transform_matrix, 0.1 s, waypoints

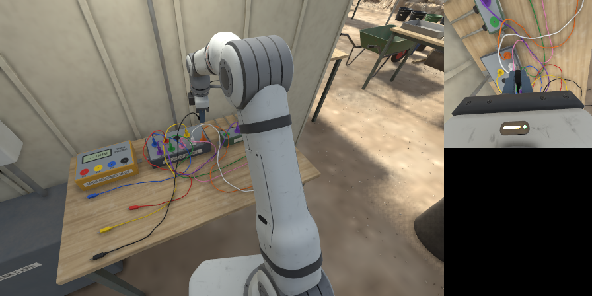R 651 162 235, 7 3 -100, -99 -7 -7, 12. Base. Camera 4 143 732, 69 -7 -72, -9 -100 0
matrix: 0.076 -0.995 0.066 0.651 -0.997 -0.075 0.029 0.162 -0.024 -0.068 -0.997 0.235; gripper: 0.012
base: 0.000 0.000 0.000

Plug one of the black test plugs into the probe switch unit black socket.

matrix: 0.027 -0.999 0.039 0.709 -0.961 -0.016 0.276 0.252 -0.275 -0.045 -0.960 0.234; gripper: 0.000
base: 0.000 0.000 0.001
